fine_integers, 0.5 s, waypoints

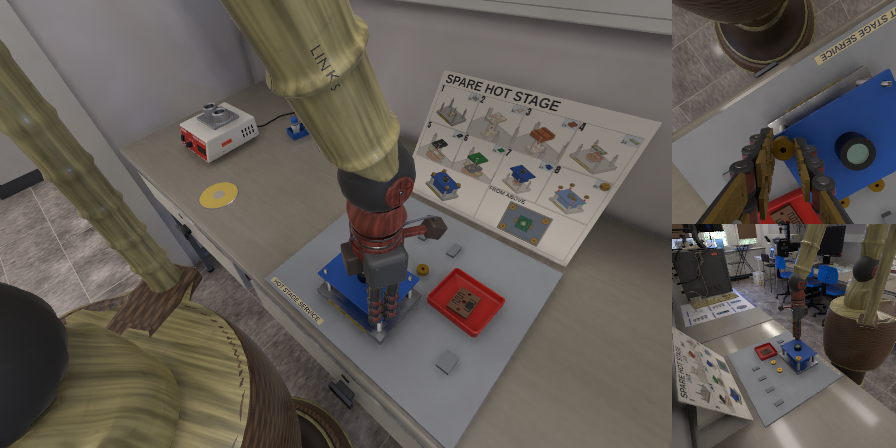R 282 272 115, 0 0 -100, -51 86 0, 22. Base. Camera 335 0 615, -25 64 -73, 96 25 -10
28228,27216,11464,8322,-30256,51,2225,0,0,0

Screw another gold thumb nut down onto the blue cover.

28243,27179,11160,5104,-30969,39,1669,14,-6,-1
